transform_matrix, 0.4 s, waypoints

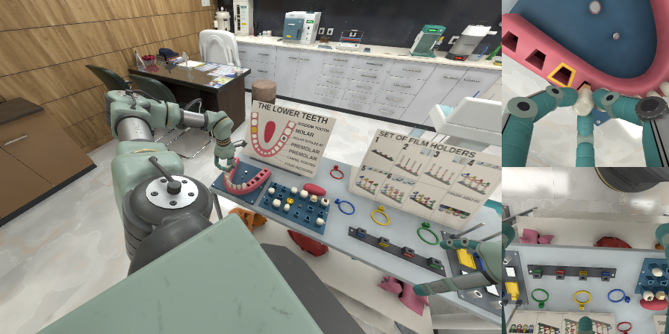R 436 -120 256, 0 0 -100, 0 100 0, 142, tips 0 -82 147, 71 41 147, -71 41 147. L 301 584 72, 1 2 -100, 27 -96 -2, 18, tips 0 16 146, 15 -8 146, -14 -8 146. Base. Head 54 46. Camera 72 68 648, 40 56 -72, 81 -58 0
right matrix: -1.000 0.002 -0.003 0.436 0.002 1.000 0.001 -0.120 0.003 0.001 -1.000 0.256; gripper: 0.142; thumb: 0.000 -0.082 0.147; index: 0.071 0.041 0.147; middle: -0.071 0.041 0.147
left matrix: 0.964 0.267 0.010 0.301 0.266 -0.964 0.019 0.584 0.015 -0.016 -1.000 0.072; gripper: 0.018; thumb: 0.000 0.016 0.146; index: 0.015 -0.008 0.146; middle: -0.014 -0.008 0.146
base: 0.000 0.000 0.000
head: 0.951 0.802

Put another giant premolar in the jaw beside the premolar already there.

right matrix: -1.000 0.002 -0.004 0.436 0.002 1.000 0.001 -0.119 0.004 0.001 -1.000 0.255
left matrix: 0.964 0.266 0.021 0.301 0.265 -0.964 0.021 0.584 0.026 -0.015 -1.000 0.052; gripper: 0.003; thumb: 0.000 0.006 0.142; index: 0.001 -0.001 0.139; middle: -0.001 -0.002 0.139
